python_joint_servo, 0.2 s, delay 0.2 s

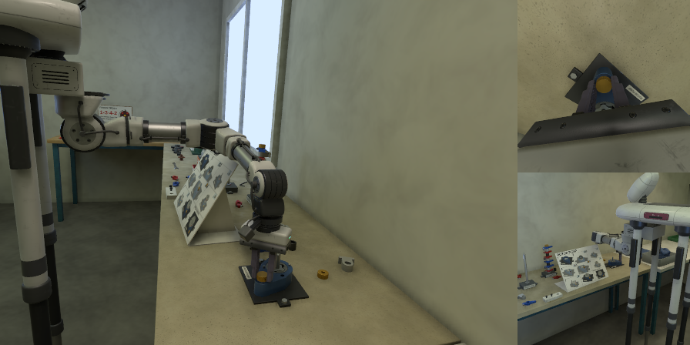R joints 6 92 101 91 -92 -79 43, 585 -430 58, 0 0 -100, -64 77 0, 27. Torso joints 664. Base. Camera 214 -986 456, 51 83 -22, 86 -50 7
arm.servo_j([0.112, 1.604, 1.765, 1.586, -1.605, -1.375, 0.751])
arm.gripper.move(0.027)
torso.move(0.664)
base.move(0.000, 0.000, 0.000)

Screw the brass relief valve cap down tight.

arm.servo_j([0.105, 1.628, 1.769, 1.597, -1.618, -1.369, 1.474])
arm.gripper.move(0.000)
torso.move(0.656)
